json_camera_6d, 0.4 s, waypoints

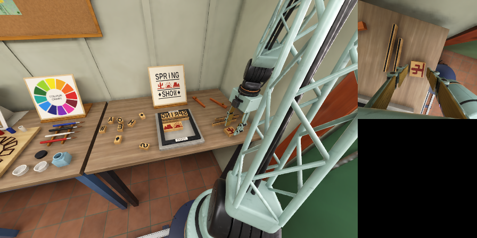R 323 48 727, 0 73 68, 36 64 -68, 68. Base. Head -29 43. Camera 584, 0 -73 -68
{"arm": {"position": [0.323, 0.048, 0.727], "rotation": [0.932, -0.248, 0.265, 0.363, 0.637, -0.680], "gripper": 0.068}, "base": [0.000, 0.000, 0.000], "head": [-0.514, 0.750]}

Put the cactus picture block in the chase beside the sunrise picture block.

{"arm": {"position": [0.322, 0.058, 0.737], "rotation": [0.930, -0.251, 0.270, 0.368, 0.633, -0.681], "gripper": 0.068}, "base": [0.000, 0.000, 0.000], "head": [-0.512, 0.751]}
